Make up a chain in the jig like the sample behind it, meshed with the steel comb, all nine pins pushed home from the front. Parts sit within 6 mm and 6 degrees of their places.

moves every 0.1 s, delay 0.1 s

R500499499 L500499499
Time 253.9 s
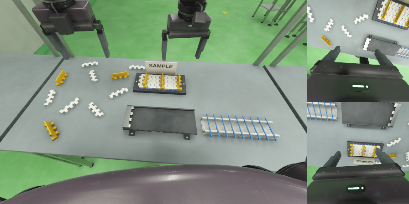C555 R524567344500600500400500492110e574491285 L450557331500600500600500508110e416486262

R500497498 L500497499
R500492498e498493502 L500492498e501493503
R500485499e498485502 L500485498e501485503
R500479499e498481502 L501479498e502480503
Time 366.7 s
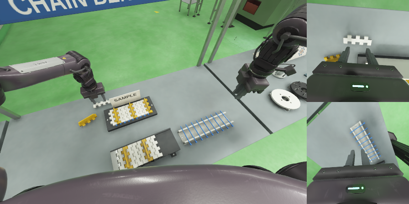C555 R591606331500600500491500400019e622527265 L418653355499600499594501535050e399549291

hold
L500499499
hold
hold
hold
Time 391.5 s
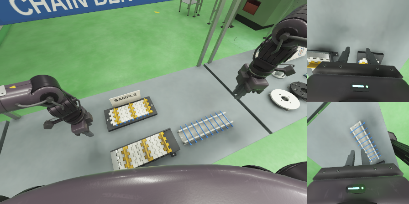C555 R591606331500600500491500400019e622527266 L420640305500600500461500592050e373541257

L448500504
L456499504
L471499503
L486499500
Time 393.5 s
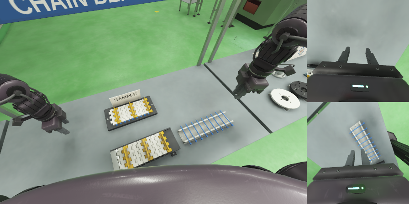C556 R591607331500600499491499400019e623527264 L394641307500600499460500592050e369545241

B448504501
B443504501
B444504500
B449503500
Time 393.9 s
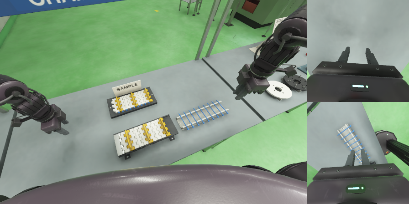C555 R591606331500600500491500400019e623527265 L394640307500600500460500592050e369545243

B458503500
B470502501
B485501500
hold
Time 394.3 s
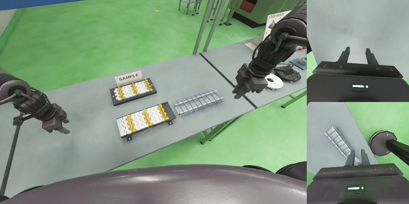C555 R591606333500600500491500400019e622526269 L394640309500600500460500592050e369545246

hold
hold
hold
hold
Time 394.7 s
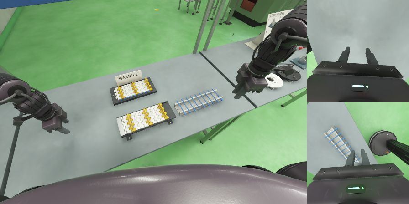C555 R591607332500600499491499400019e622526266 L394641308500600499460500592050e370545243

hold
hold
hold
hold
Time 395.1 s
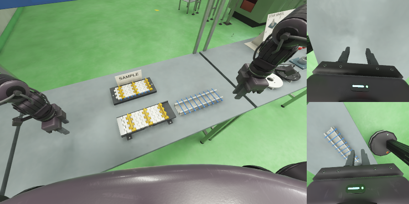C555 R591606332500600500491500400019e623527267 L394640308500600500460500592050e369545244

hold
R499505498500498500500
R496514499500495500500
R490530501500487500500
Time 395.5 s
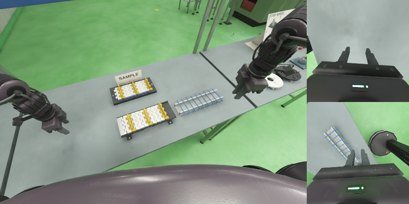C555 R591607331500600499492499400019e623527266 L394640308500600500460500592050e369545243

R483544504500479500500e495512520
R477551506500472500500e493522527
R474551507501468500500e491524528
R473542507501466501500e488519527
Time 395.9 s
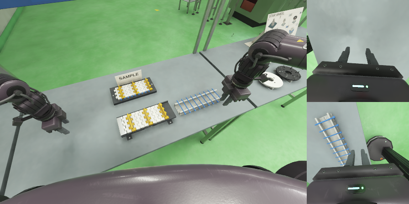C555 R584625334501600499522499402019e620532275 L394640308500600500460500592050e369545244

R472530507501465501500e485513526
R472515507501466500500e486511523
R472505507501466500500e485505521
R472502507500466501500e483497520
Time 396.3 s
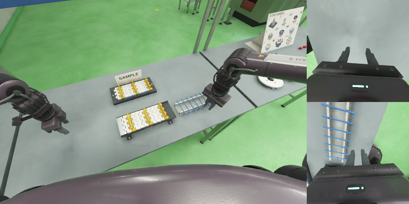C555 R572639337501600500568499427019e615539285 L394640308500600500460500592050e369545243

R473504507500466501500e478496522
R473508507500466500500
R473512507500466500500
R473515507500466500500
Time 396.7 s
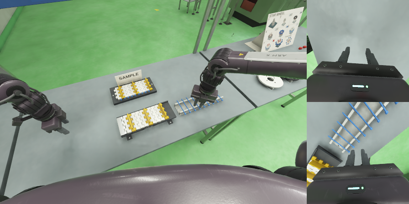C555 R559642341500600500596500472019e606537295 L394640308500600500460500592050e370545243

R473516507500467501500
R477516505500471501500e479509516
R482514504501476500500e484511512
R489509503501484500500
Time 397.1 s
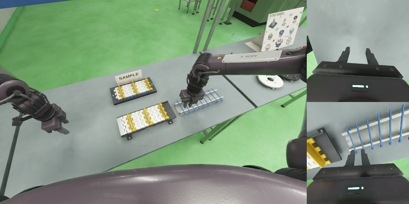C555 R548649344500600499598500521019e596540303 L394640308500600500460500592050e370545243

R495504501500492501500
R499501500
R500500499
hold
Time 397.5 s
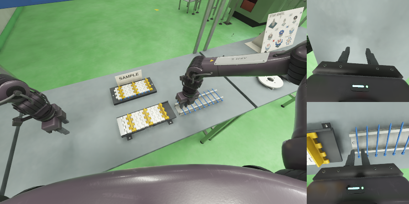C555 R544652345500600500593500536019e593542305 L394640307500600500460500592050e370545243

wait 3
R502500499
R503500499
hold
hold
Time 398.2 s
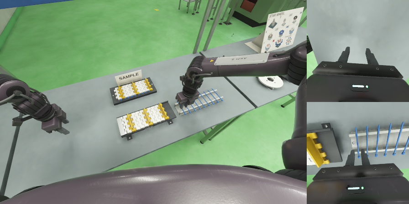C555 R544652345500600500593500536019e593542305 L394640308500600500460500592050e370545243

hold
R501503501501499500500
R501507503
R501513501
R501517500
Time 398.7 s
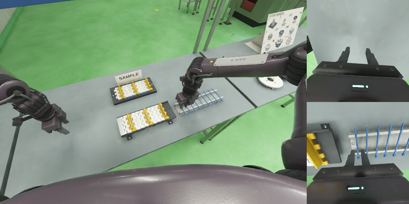C555 R544654346500600500593500537019e593543305 L394640308500600500460500592050e370545243

R501515499
R501509499500500499500
hold
R501500499
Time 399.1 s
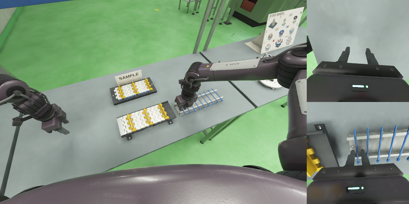C555 R544660346500600500593500537019e591547306 L394640307500600500460500592050e370545243

R501499499500500501481
hold
hold
hold
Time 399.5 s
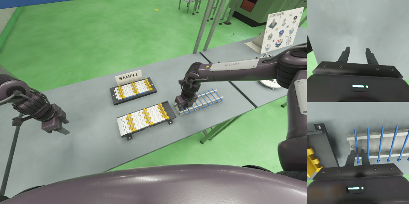C555 R544660346500600500593500537019e591547306 L394640308500600500460500592050e370545243

hold
hold
hold
hold
R502495499
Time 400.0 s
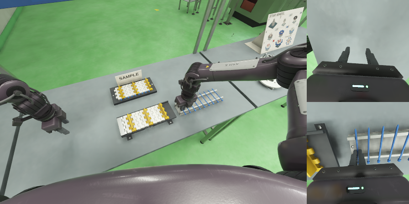C555 R544660346500600500593500537003e591547307 L394640308500600500460500592050e370545243

R503490497
R506486489
R509485479
R511490471
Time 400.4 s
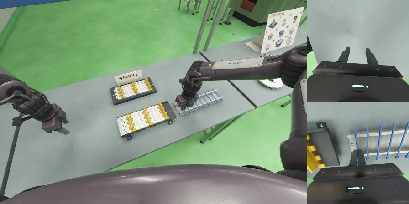C555 R545657344500600500593500537003e594545305 L394640307500600500460500592050e370545243

R512497464e523506484
R506500460
R496500457
R483499454
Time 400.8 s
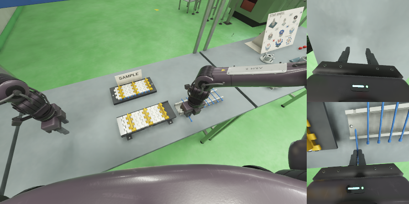C555 R549654329500600500593500537003e604544298 L394640308500600500460500592050e370545243

R472500453
R463500460
R457499470
R454500476
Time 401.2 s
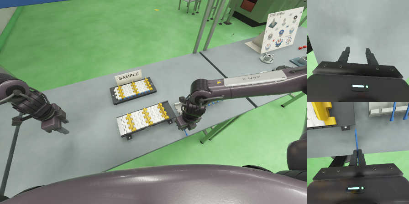C555 R537654310500600500593500537003e601547301 L394640308500600500460500592050e370545243

R453500479e453505525
R453499480e450505521
R453499480e449506517
R453500479e446504513
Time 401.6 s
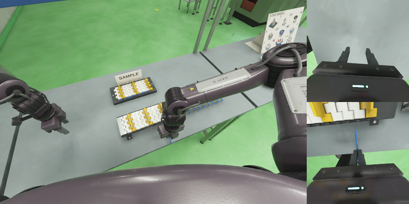C555 R517654301500600500593500537003e581550311 L394640308500600500460500592050e370545243

R453500480
R453499481
R454499482
R459499486
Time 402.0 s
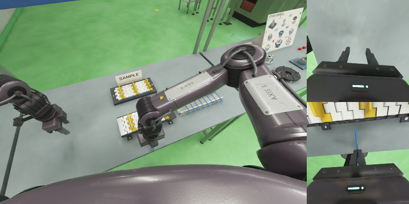C555 R495655292500600500593500537003e557554315 L394641308500600500460500592050e370545244

R467500489500499500500
R479500493
R491499497
R498499499
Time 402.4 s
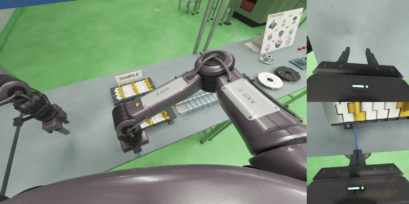C555 R480655287501600500593499538003e542557314 L395641308500600500460500592050e371545244

hold
hold
hold
hold
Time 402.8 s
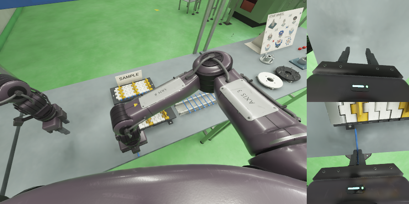C555 R479655287500600500593500538003e541557313 L395641308500600500460500592050e370545244

hold
hold
R501499501
R500499503
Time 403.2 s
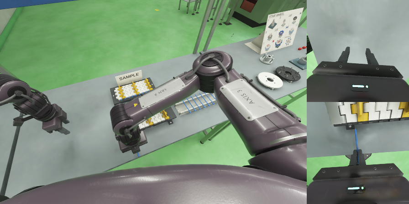C555 R479655287500600500593500538003e541557313 L395641308500600500460500592050e370545244

R499499505
R498500505501501501500
R498500505
R499499505
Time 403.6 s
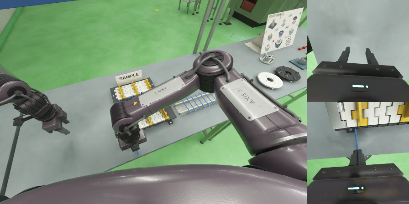C555 R478655290500600501593500537003e542557313 L395641308500600500460500592050e370545244

R500499504
R500500502
hold
hold
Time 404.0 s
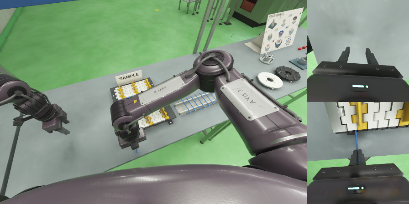C555 R478655291500600501593500537003e542556314 L395641308500600500460500592050e370545244

R499499503
R498499506
R498499507
R498499507501500500511
R498499507
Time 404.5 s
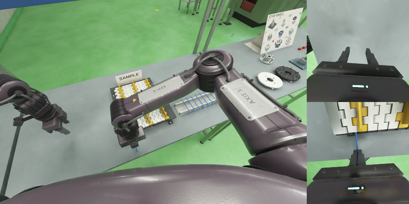C555 R477655293500600500593500537003e541556314 L394641308500600500460500592050e370545244

hold
hold
hold
hold
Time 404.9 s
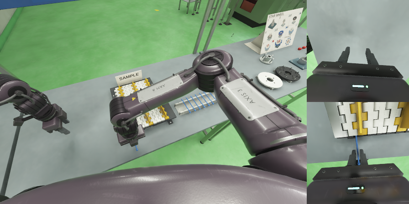C555 R476655295500600500593500537014e541556314 L394641308500600500460500592050e370545244

R502499496
R504499491
R507500485
R511500474
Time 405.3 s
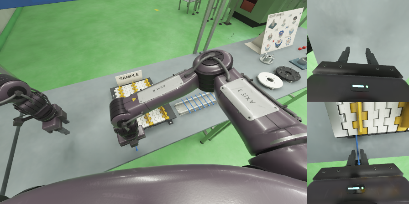C555 R477655293500600501593500537014e541556313 L395641308500600500460500592050e370545244

R515500464
R513500469e498502500
R509500480
R505500491
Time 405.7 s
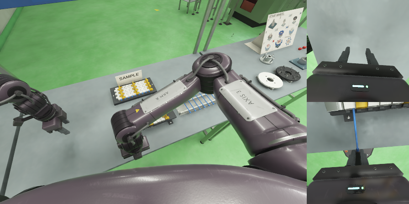C555 R482654281500600501593500537014e541557313 L395641308500600500460500592050e370545244

R502500497
hold
R501500499500500500486
hold
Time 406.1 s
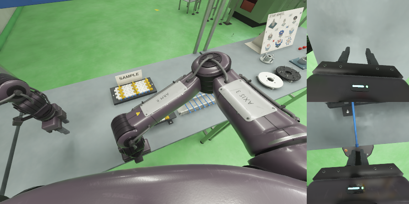C555 R483654279500600501593500537014e541557313 L395640308500600500460500592050e370545243

R501499499
hold
hold
hold
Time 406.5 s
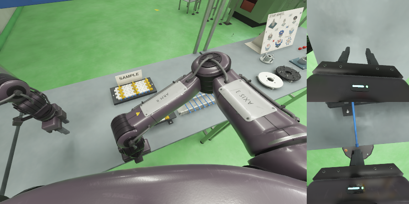C555 R483654279500600501593500537000e541557313 L395640308500600500460500592050e370545244

R500500501
R499500503
R498499508
R495499514
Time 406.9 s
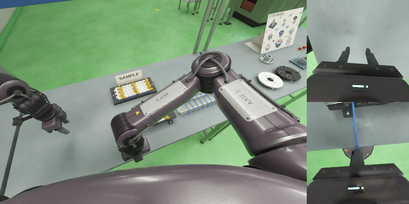C555 R482654280500600501593500537000e541557313 L395640308500600500460500592050e370545244

R493500519
R491499524
R490499527
R490500528501500501500
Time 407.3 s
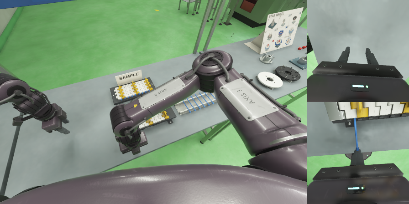C555 R479654288501600500593500537000e541557314 L394640308500600500460500592050e370545244

R490499528
R490499527
R490499526
R491499526
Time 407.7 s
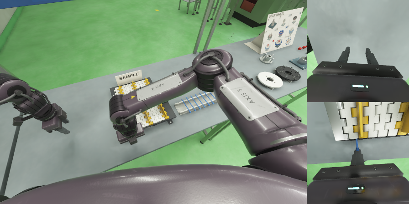C555 R475655297500600499593500538000e540556314 L394640308500600500460500592050e370545244

R492499522
R495499516
R497499510
hold
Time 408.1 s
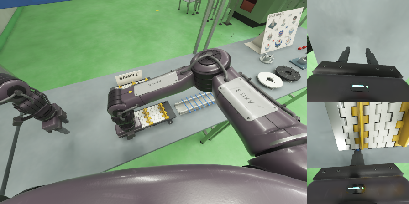C555 R473655303501600498593500538000e539555314 L394640308500600500460500592050e370545244

hold
hold
R500498503
R503498498503501501519
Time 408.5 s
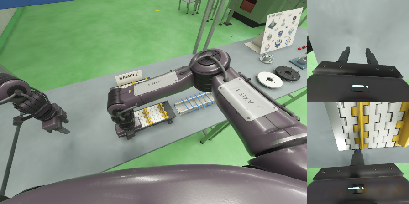C555 R472655303501600498593500538000e538555314 L394640309500600500460500592050e370545245

R506496496
R510490496
R519479504
R529471513
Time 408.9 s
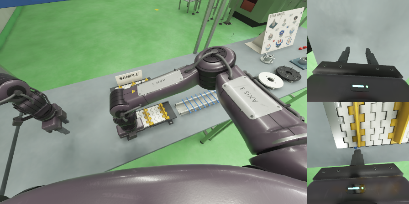C555 R476651302500600500593500537000e542554313 L395640308500600500460500592050e371545243

R539472521
R545478526e541472500
R547487528e540471497
R547494528e539481494
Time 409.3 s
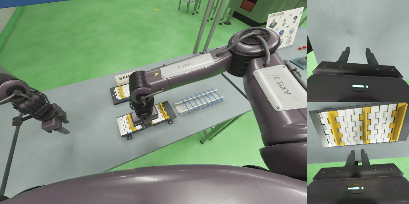C555 R493640312500600501593500537019e559543315 L395640308500600500460500592050e370545243

R547499527
R547500527
R547499528500501500500
R548500528
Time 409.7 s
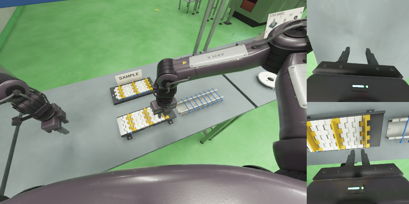C555 R514640325500600501593500537019e577538311 L394640308500600500460500592050e370545243

R548501528
R548503528
R547510527
R546518527
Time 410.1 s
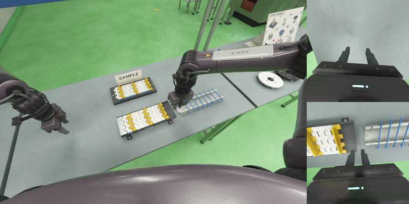C555 R535641338500600501593500536019e591537305 L394640308500600500460500592050e370545243

R541523523
R534523519
R521516512
R510508505
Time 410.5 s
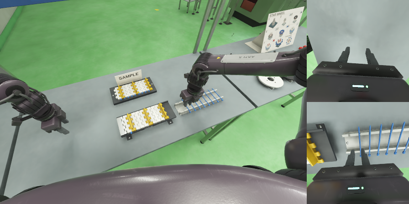C555 R551651348500600500593500536019e596542303 L394640308500600500460500592050e370545243

R504502501
hold
R500499499
hold
hold
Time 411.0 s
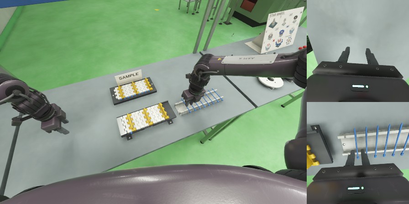C555 R553652349500600501593500536019e597543303 L394640308500600500460500592050e370545243

hold
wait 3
R499502499
R497506500499500500500
R498513500
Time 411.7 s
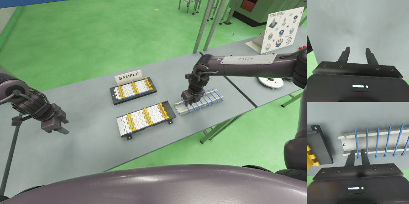C555 R552653349500600500593500536019e597543303 L394640308500600500460500592050e370545243

R500517499
R501514499
R501508499
hold
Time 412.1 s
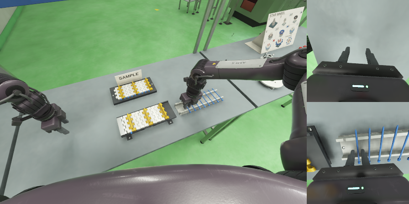C555 R551659349500600500593500536019e594547304 L394640307500600500460500592050e370545243

R501500498
R501499499500499500481
R501500499
hold
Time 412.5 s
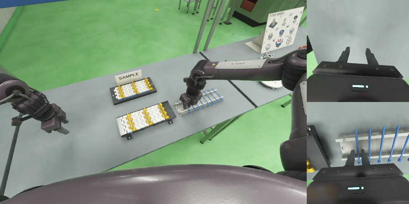C555 R551659349500600500593500537019e594547305 L394640308500600500460500592050e370545243

hold
R501499499
hold
hold
hold
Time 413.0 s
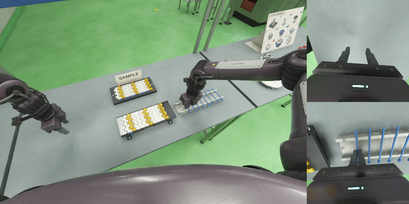C555 R552660349500600500593500537003e594547305 L394640308500600500460500592050e370545243

R501494498
R502489495
R506486486
R509486476
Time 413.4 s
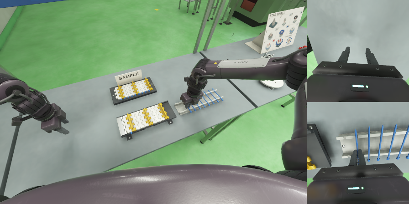C555 R552657348500600500593500537003e595546304 L394640307500600500460500592050e370545243

R510491466
R506497459e522505483
R493500453
R480501448
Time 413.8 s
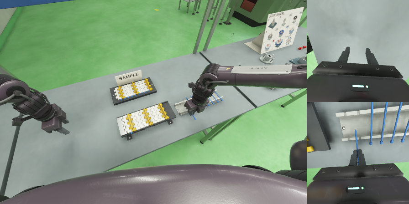C555 R554654332500600500593500537003e605546296 L394641308500600500460500592050e370546243

R468500450
R460499455
R454499465
R451500474e460505529
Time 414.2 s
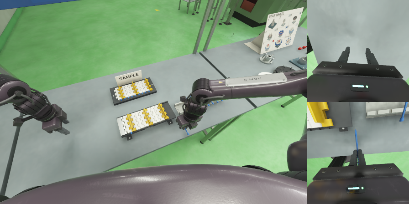C555 R539655312500600500593500537003e604549298 L394641308500600500460500592050e370545244

R450500478
R450499479
R450499478e448505521
R450500478e445504517
